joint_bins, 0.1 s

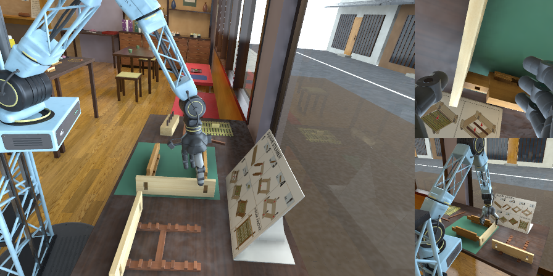R joints 21 37 11 116 -21 21 -87, 662 -130 96, 12 -4 -99, -6 100 -5, 102, tips 0 -64 176, 30 62 178, 0 62 178, -30 62 178. Torso joints 544. Camera 479 -937 663, 23 86 -45, 97 -21 9

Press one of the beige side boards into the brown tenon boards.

126 132 126 127 127 124 130 173 128 128 128 128 128 128 128 128 128 128 128 128 128
